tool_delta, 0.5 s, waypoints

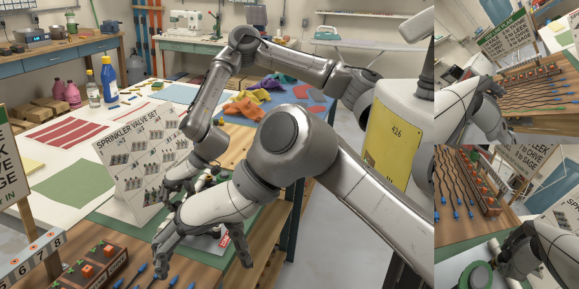R -111 641 841, 0 100 2, -99 0 -14, 24, tips 15 31 134, 26 71 135, 6 71 135, -11 44 71. L -14 388 381, 0 100 0, 100 0 4, 104, tips 9 10 133, 25 -112 135, 6 -113 135, -11 -113 131. Base. Camera 1567, 0 46 89, 100 -1 0

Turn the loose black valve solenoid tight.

R499501499499502481481t501517495i499491498m500492497r500500497 L500500500500500500500 B500500500
